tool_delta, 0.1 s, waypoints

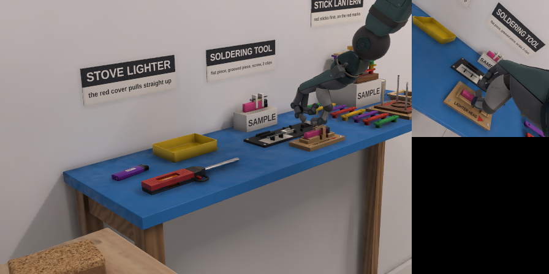R 224 347 1215, -15 99 -3, -63 -7 77, 6, tips 17 32 107, 18 62 108, 6 44 74. Base. Camera 391, -1 29 96, 100 4 0

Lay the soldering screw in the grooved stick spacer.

R529550513501499500499t500500500i500500500m500501500 B500500500
